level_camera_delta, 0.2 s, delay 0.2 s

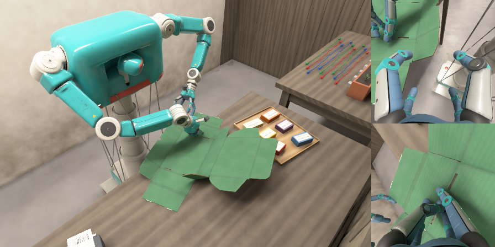R 50 866 899, 44 81 39, -60 59 -55, 0, tips 0 19 111, 18 0 131, 0 20 129, -18 0 130. L -29 874 1057, -30 59 -75, -82 -56 -11, 99, tips 0 56 123, 56 0 123, 0 -56 123, -56 0 123. Base. Camera 1676, -1 67 74, 100 2 0

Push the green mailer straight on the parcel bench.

R500503500500500500500t500501500i500500500m500496499r500500501 L519497496500507501499t500500500i500500500m500500500r500500500 B500500500
